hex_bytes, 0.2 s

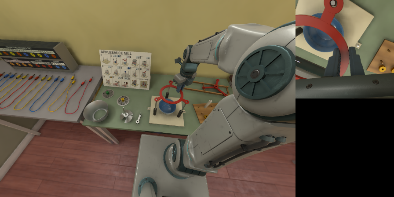R 194 451 393, -1 100 -1, 88 1 48, 14. Base. Camera 651, 0 81 59, 100 0 0

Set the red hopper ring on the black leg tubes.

802803856800800800FF9800800800
